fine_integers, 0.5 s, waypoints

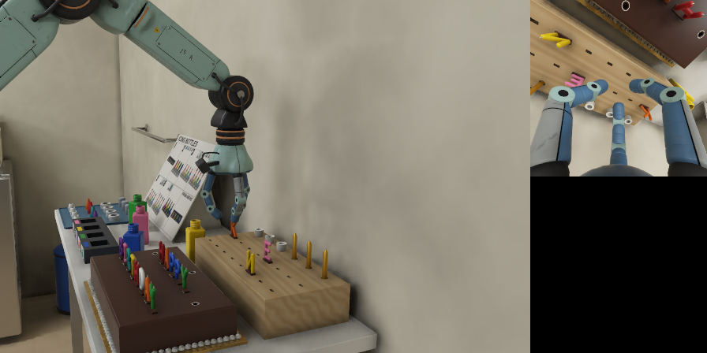R 555 53 170, 1 3 -100, -3 100 3, 34, tips 0 -25 146, 22 13 147, -22 12 147. Base. Camera 175 -924 433, 42 89 -17, 91 -42 2
55539,5264,16981,-440,31295,510,3362,0,-2470,14638,2151,1254,14664,-2153,1239,14674,0,0,0

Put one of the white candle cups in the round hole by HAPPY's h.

67119,15804,13364,-7057,29807,861,3345,0,-2471,14633,2144,1320,14688,-2121,1227,14670,1,-12,-1
